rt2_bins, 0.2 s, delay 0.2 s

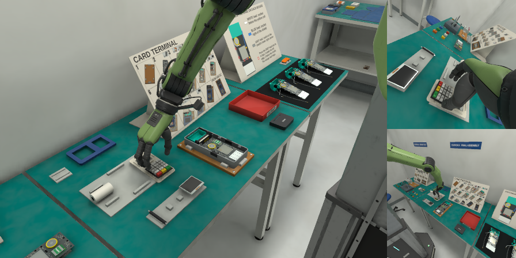R 101 -545 877, 0 -1 -100, 99 13 0, 63, tips 15 8 125, 24 85 125, 6 86 126, -10 40 66. Base. Camera 455 33 1443, -53 -63 -57, -76 65 0

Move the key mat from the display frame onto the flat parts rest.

0 128 129 126 128 128 128 87 128 128 128 128 128 128 128 128 128 128 128 128 128 128 128
